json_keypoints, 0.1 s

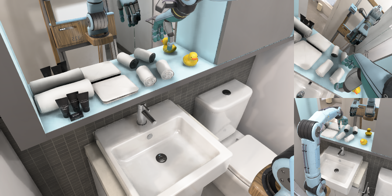R 766 0 1343, 5 -1 -100, 100 0 5, 67, tips 15 8 125, 21 89 126, 4 91 125, -12 88 122, -28 91 108. Camera 168 461 1673, 66 -43 -62, -55 -84 0
{"arm": {"points": [760.5, 1.7, 1462.7, 722.5, 0.2, 1340.9, 809.3, 0.5, 1344.8], "thumb": [15.1, 7.6, 124.9], "index": [21.0, 88.5, 126.1], "middle": [4.0, 90.6, 125.3], "ring": [-12.4, 88.3, 121.7], "little": [-27.7, 90.7, 108.4]}}

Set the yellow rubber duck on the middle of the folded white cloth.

{"arm": {"points": [769.6, -62.1, 1453.5, 736.7, -65.1, 1330.6, 821.3, -64.7, 1337.3], "thumb": [15.2, 7.3, 124.6], "index": [21.0, 86.5, 125.1], "middle": [4.0, 87.4, 125.3], "ring": [-12.4, 86.5, 121.7], "little": [-27.7, 89.7, 109.4]}}
